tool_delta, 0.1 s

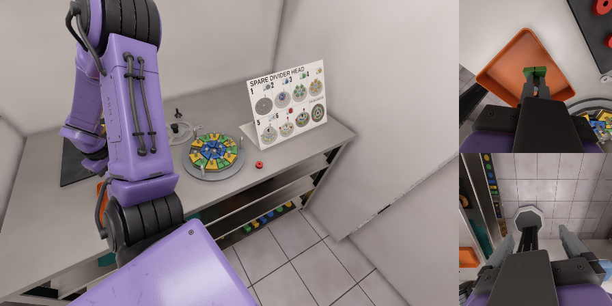R 371 244 -5, 0 100 0, 62 0 -79, 94. L -376 532 369, 1 100 0, 38 0 92, 12. Base. Head 52 48. Camera 629, 0 74 67, 100 0 0

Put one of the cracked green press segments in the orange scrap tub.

R500499500 L515477536501501501488 B500500500
